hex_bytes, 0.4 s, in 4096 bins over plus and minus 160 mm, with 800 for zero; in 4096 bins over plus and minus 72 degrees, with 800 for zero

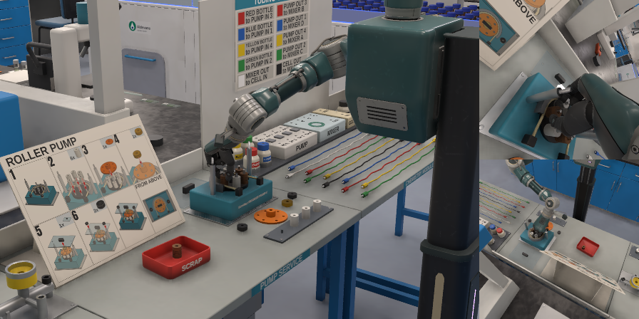R -45 668 1762, 15 97 20, -81 1 59, 6, tips 15 32 124, 16 62 125, 6 44 66, -10 40 59, -21 40 53. Base. Camera 768, 0 33 94, 100 0 0

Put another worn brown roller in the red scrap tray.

73D7F44E38007F8812FFF80580C8018017F280280180E7DE8008008007F98117F0800800800
